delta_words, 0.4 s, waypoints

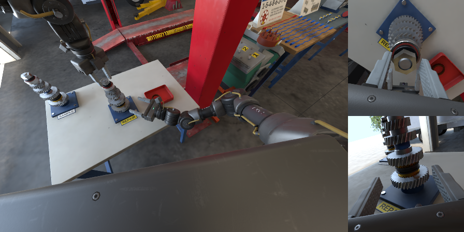R -204 511 366, -94 -2 34, 34 0 94, 79. L -316 372 405, 0 100 0, 50 0 87, 44. Base. Camera 612, 0 86 50, 100 0 0

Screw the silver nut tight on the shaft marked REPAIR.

R right 0 L right 0 ccw 51 B500500500
